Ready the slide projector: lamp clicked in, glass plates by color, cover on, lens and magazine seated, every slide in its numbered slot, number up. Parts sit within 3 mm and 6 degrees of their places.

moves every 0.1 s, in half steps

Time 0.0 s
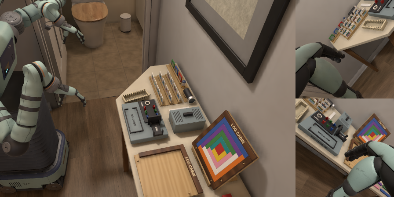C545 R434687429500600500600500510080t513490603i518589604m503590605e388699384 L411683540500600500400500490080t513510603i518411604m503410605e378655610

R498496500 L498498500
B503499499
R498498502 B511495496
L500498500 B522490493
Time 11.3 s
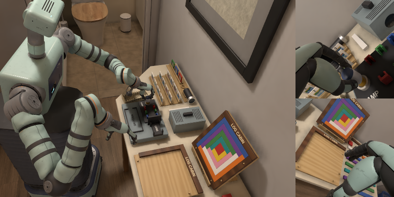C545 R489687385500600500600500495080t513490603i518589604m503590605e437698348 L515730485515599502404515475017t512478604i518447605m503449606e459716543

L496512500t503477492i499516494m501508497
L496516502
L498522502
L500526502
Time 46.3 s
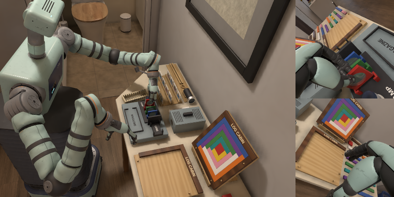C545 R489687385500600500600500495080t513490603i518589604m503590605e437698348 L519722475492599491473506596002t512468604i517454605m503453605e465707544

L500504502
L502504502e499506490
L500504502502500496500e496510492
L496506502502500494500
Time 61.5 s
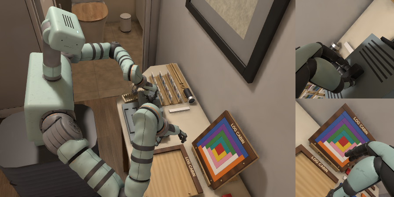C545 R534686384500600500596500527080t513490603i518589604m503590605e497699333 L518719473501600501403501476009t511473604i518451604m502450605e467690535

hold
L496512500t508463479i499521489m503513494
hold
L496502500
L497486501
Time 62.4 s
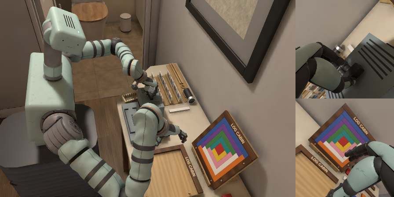C545 R534687384500600500596500527080t513490603i518589604m503590605e497698333 L518711472500600501403500477009t512473604i517451605m502450605e468684535

L498454499
L499456502t505464480i500523488
L497466501
L497482501
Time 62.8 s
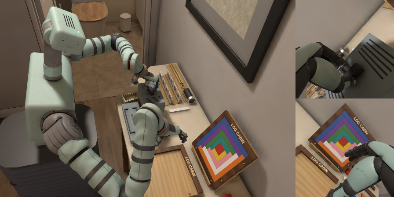C545 R534687384500600500596500527080t513490603i518589604m503590605e497698333 L518703472500600501403500477009t512473604i517451605m502450605e470677535

hold
hold
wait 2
L496498500
hold
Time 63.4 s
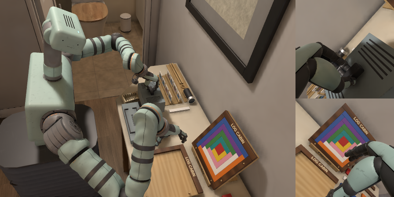C545 R534687384500600500596500527080t513490603i518589604m503590605e497698333 L518703472500600501403500477009t512473604i517451605m502450605e470676535

hold
hold
L497496501502500501500t504464480
L497498503504498501500
L497514503e500520496
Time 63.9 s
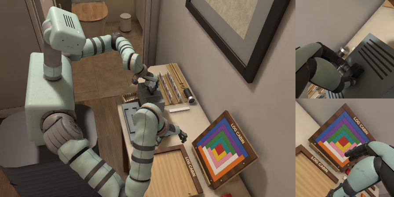C545 R534687384500600500596500527080t513490603i518589604m503590605e497698333 L518704473499600502403500476009t512473604i517451605m502450605e470676535

L497534501
L497548501
L498550499
L498540499
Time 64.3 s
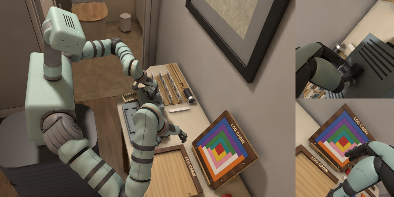C545 R534687385500600500596500527080t513490603i518589604m503590605e497698333 L518714473499600502403500476009t512473604i517451605m502450605e469684535

L497528497
L497512497
hold
hold
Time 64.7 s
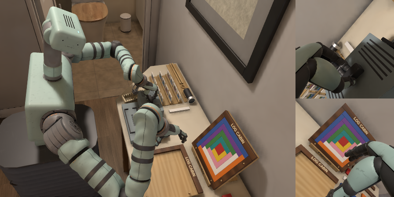C545 R534687384500600500596500527080t513490603i518589604m503590605e497698333 L518718472499600502403500476009t512473604i517451605m502450605e468687534

L497496501
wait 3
L497494501
Lt503464480
L497496501
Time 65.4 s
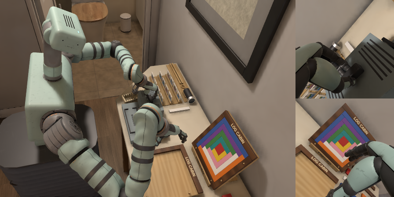C545 R534687384500600500596500527080t513490603i518589604m503590605e497698333 L518718472499600502403500476009t512473604i517451605m502450605e468687534

hold
L497498501
L498500499500498500500
L498504499
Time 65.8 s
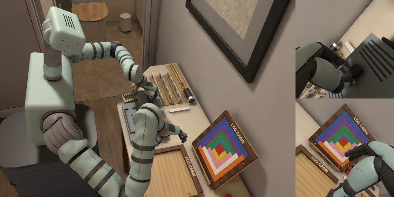C545 R534687384500600500596500527080t513490603i518589604m503590605e497698333 L519719472499600502403500475009t511472604i517451605m502450605e468688534

L498508499
L497508501
L497512501
L497514501
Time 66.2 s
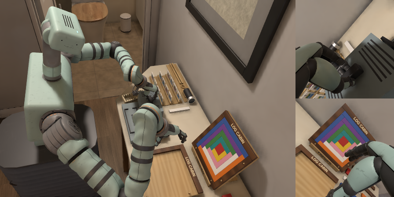C545 R534686384500600500596500527080t513490603i518589604m503590605e497698333 L519719472500600502403500475009t510472604i517451605m502450605e468688534

hold
Lt507464479
hold
hold
L497496501
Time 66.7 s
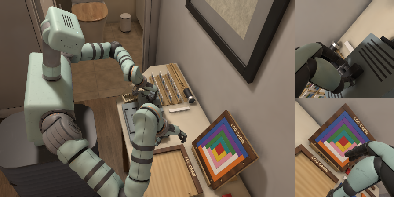C545 R534687384500600500596500527080t513490603i518589604m503590605e497699333 L518719472500600502403500475009t511473604i517451605m502450605e468689534

L497478501
L497462501
L496452500
L496452500
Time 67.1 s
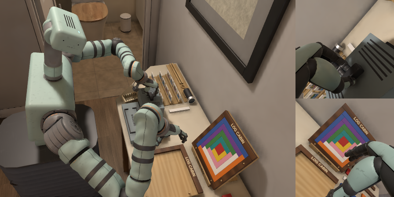C545 R534687385500600500596500527080t513490603i518589604m503590605e497698333 L519712472499600502403500475009t512473604i517451605m502450605e469683534

L496454499e508476497
L498456499e508476497
L497460501e507474498
L497474501
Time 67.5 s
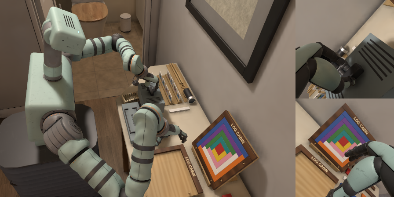C545 R534687384500600500596500527080t513490603i518589604m503590605e497698333 L518704472499600502403500475009t512473604i517451605m502450605e471677534

L497488501
hold
hold
L497496503503498499500
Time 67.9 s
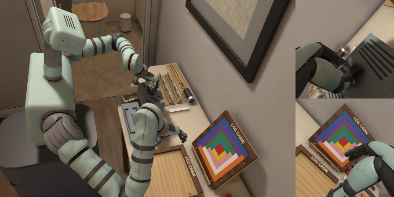C545 R534687384500600500596500527080t513490603i518589604m503590605e497698333 L518703472499600503403500475009t512473604i517451605m502450605e471676534

L496500505503496497500
L497516503
L497534501
L497546501
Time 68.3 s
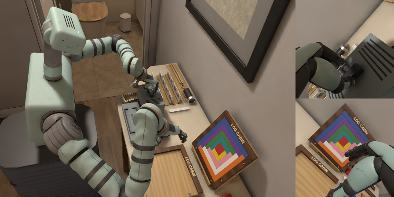C545 R534687384500600500596500527080t513490603i518589604m503590605e497698333 L518709473500600504404501473009t512473604i517451605m502450605e470678534

L498552499
L496542499
L497528497e494534493
L497512497
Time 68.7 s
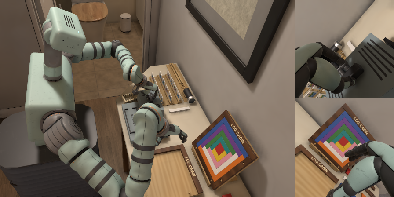C545 R534687384500600500596500527080t513490603i518589604m503590605e497698333 L519718472500600504404501473009t512473604i517451605m502450605e469687534

hold
hold
L497498501
L497502501
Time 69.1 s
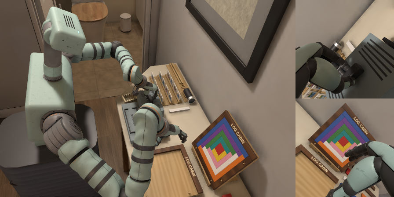C545 R534687384500600500596500527080t513490603i518589604m503590605e497698333 L519718472500600504404501473009t512473604i517451605m502450605e469687533

L497506501t505464480
L497508501
L497508501
L498506499
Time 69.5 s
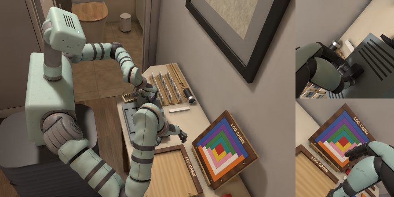C545 R534687384500600500596500527080t513490603i518589604m503590605e497698333 L519721472500600504404501473009t512473604i517451605m502450605e468689533

L498502499
hold
L497500501
hold
Lt503472487i500518492m502511495
Lt501490497i500506498m501504499
L497498501t500501500i500499500m500499500
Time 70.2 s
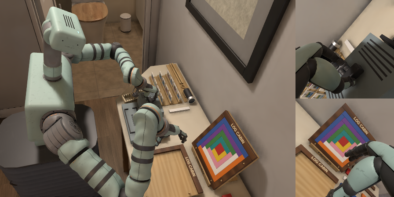C545 R534687384500600500596500527080t513490603i518589604m503590605e497699333 L519721472500600504404501473010t511473604i516450605m503450605e468690533

Lt500501500i501499500m499499500
Lt500501500i500498500m499498500
Lt500501500i500498500m499498500
Lt500505500i500494500m500494500
L497496501t501511500i500488500m500489500
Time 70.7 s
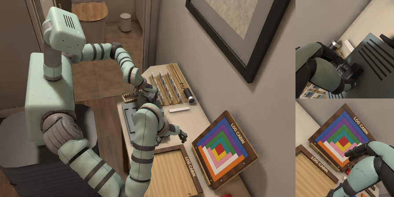C545 R534687384500600500596500527080t513490603i518589604m503590605e497698333 L519721472500600504404501473017t511476604i517447605m502446605e468690533

L499490502t501515500i501484500m501485500
L508464507501500498500m501488500
L521442517500500496500i501493500
L547450534501500492500m501497500
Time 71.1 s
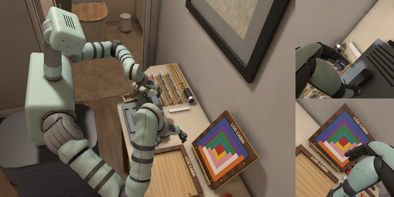C545 R534687384500600500596500527080t513490603i518589604m503590605e497698333 L521715474502600504404503473045t512490604i517432605m503432606e469685534

L573470548502502490500
L586486560501500492500
L589494563499500491500
L590498561500500489500
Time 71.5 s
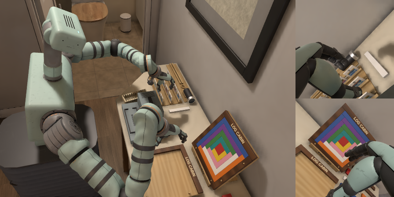C545 R534687385500600500596500527080t513490603i518589604m503590605e497698333 L540711486507600504404508474047t512491604i518431605m504431606e468686535

L590498561502500490500
L588500561503502488500
L586508560503502488500
L584524559503500488500
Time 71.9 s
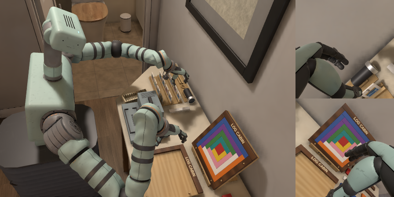C545 R534687384500600500596500527080t513490603i518589604m503590605e497698333 L560712499514599505404515474047t512491604i518431605m504431606e470686532

L578544552501500486500
L561568541501500486500
L543586532503500488500
L523588518502502490500
